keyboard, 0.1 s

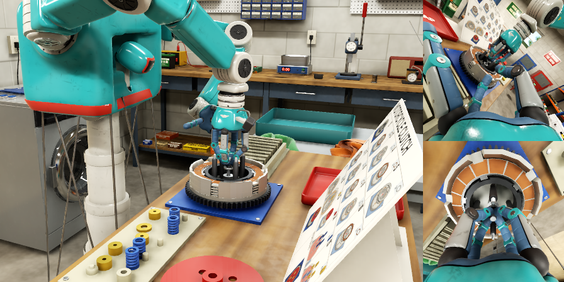R 45 300 884, -1 100 0, -93 -1 36, 6, tips 0 -9 123, 9 0 123, 0 10 124, -11 0 123. L 29 263 1064, 27 -1 -96, 1 -100 1, 12, tips 0 13 123, 96 0 109, 0 -13 123, -93 0 111. Base. Camera 1242, 0 28 96, 100 -2 0

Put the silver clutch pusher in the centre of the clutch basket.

R> f2 x6 L> x1
